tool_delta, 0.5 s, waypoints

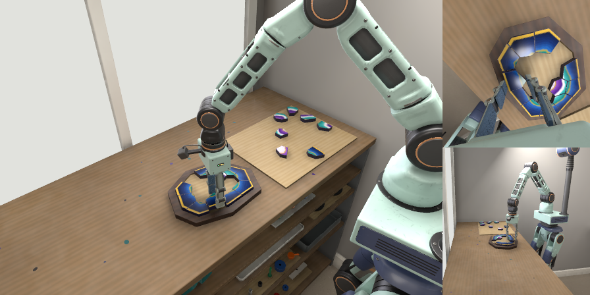R -26 699 689, 1 100 0, -38 0 93, 50. Base. Camera 754, -1 61 80, 100 1 0

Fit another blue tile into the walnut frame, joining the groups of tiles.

R501497512500500500494 B500500500
